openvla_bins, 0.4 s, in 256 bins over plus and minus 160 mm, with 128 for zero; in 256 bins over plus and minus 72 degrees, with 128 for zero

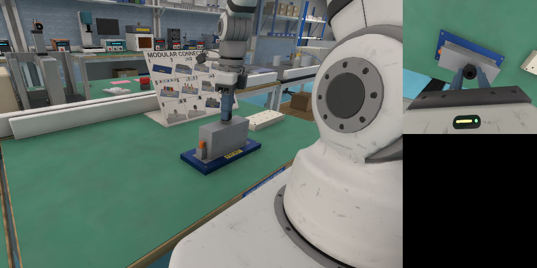R 72 -60 643, -4 90 43, 36 -39 85, 31. Base. Camera 346, 4 -91 -42

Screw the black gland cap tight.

128 129 128 125 203 163 0 128 128 128
